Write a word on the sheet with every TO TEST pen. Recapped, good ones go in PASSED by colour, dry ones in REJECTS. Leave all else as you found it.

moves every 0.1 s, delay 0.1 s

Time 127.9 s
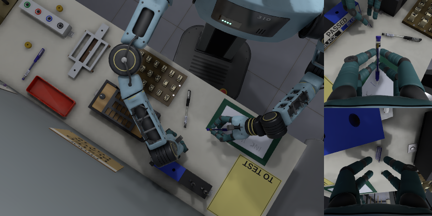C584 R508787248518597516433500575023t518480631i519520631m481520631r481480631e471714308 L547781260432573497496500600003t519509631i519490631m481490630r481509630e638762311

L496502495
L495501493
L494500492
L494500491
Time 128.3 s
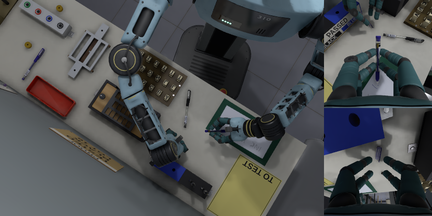C584 R508787248518597516433500575023t518480631i519520631m481520631r481480631e471714308 L545782257432573498496500600003t519509631i519490631m481490630r481509630e636762310

L495500492
L497499498
L499499504
L500499509
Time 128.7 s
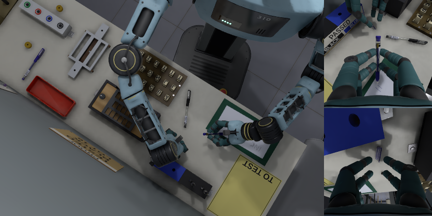C584 R508787248518597516433500575023t518480631i519520631m481520631r481480631e471714308 L544782256432573498496500600003t519509631i519490631m481490630r481509630e635762308

L501500511t500477487
L501500512
L501500511
L501500511
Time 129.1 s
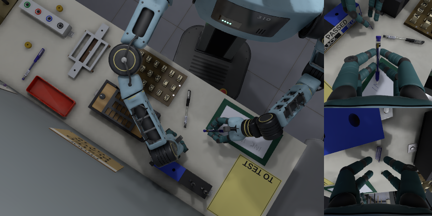C584 R508787248518597516433500575023t518480631i519520631m481520631r481480631e471714308 L544782259432573497496500600003t519509631i519490631m481490630r481509630e636762310

L501500510
L499500505
L497500499
L495500494
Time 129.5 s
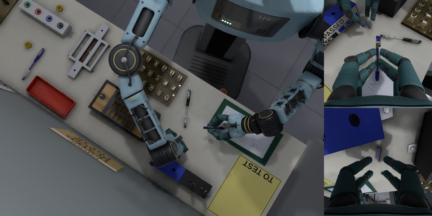C584 R508787248518597516433500575023t518480631i519520631m481520631r481480631e471714308 L544782261432573497496500600003t519509631i519490631m481490630r481509630e637762312

L493499491
L493499490
L494499491
L496497494
